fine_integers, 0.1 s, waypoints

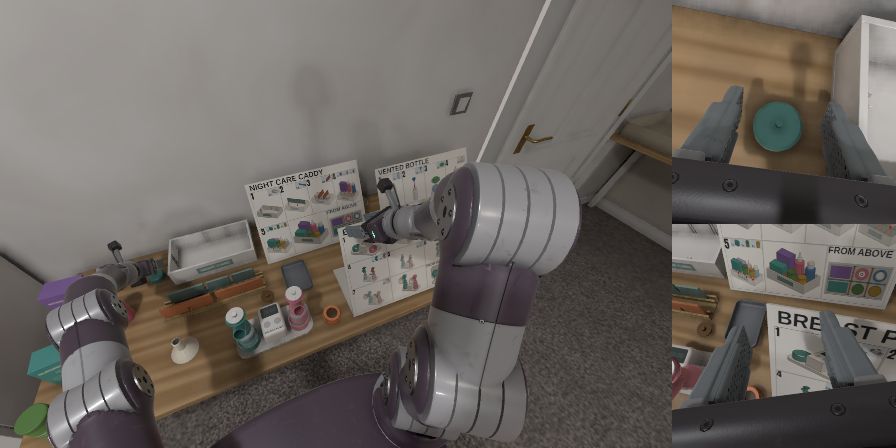R 443 -271 317, 73 26 -63, 34 -94 1, 58. L 747 361 68, 71 -1 -71, -1 -100 1, 66. Base. Camera 18 -30 814, 65 -27 -71, -38 -93 0
44264,-27142,31712,-26767,-4806,-12711,5845,74673,36112,6781,28968,-68,11969,6612,0,0,0

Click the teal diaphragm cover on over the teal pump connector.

44235,-27186,31707,-26739,-4830,-12651,5845,75070,36142,5257,28966,-105,11956,6619,-1,50,0
